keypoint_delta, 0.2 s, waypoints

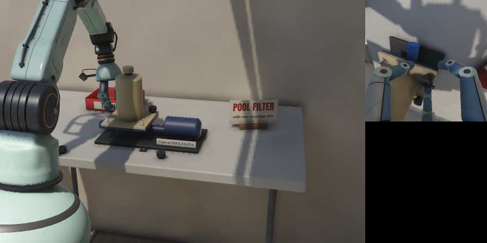R -245 541 1479, 14 97 -22, 47 13 87, 59, tips 0 -36 147, 31 18 146, -32 24 147. Base. Camera 1389, 0 38 93, 100 1 0

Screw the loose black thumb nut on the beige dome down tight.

R492500488505501511493498488t500500500i500500500m501494500 B500500500
